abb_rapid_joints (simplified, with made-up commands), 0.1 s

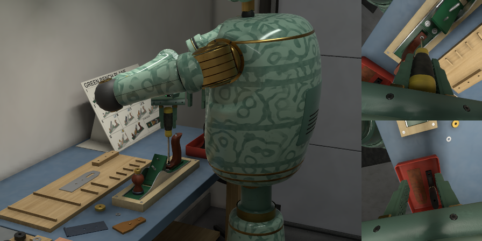R joints 96 57 -101 140 113 -100 25, 336 -205 1093, 0 0 -100, 100 0 0, 44. L joints 74 13 -83 117 115 -123 -96, 347 -4 1071, 1 -3 -100, 86 50 -1, 29. Torso joints 458. Base. Camera -453 1501 1616, 43 -85 -30, -89 -45 0
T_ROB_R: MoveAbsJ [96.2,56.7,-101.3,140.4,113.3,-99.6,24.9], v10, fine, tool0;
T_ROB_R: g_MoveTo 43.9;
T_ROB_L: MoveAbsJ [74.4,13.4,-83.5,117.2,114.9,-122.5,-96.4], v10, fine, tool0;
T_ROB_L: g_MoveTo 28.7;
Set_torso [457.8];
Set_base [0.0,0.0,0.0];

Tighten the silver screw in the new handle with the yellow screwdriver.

T_ROB_R: MoveAbsJ [96.2,56.8,-101.3,140.5,113.3,-99.6,24.9], v10, fine, tool0;
T_ROB_L: MoveAbsJ [75.1,13.8,-82.9,117.8,115.9,-122.5,-97.3], v30, fine, tool0;
T_ROB_L: g_MoveTo 18.9;
